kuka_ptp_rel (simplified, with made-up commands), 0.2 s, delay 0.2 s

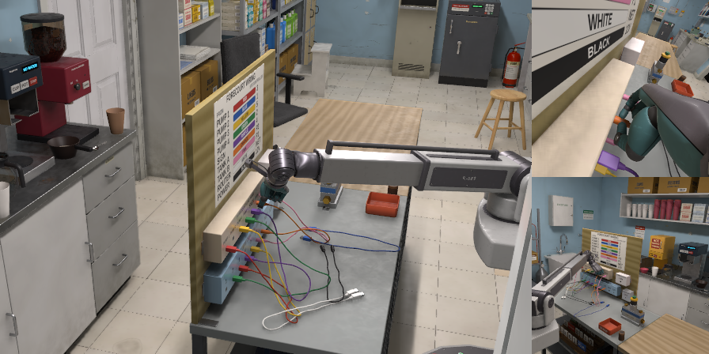R joints -31 98 292 -39 -99 125, 790 294 186, 38 5 -92, -3 -100 -6, 0, tips 13 38 104, 19 57 104, 7 32 70, -8 29 63, -17 31 56. Torso joints 628. Base. Camera 331 1957 1028, 24 -89 -40, -96 -27 2

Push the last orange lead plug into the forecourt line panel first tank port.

PTP_REL {A1 -0.12, A2 0.13, A3 -9.4, A4 -0.06, A5 0.96, A6 -1.53}
GRIP(0.6)
SET_thumb({thumb_x -4.9, thumb_y -13.1, thumb_z 8.8})
SET_index({index_x -2.9, index_y 14.2, index_z 10.8})
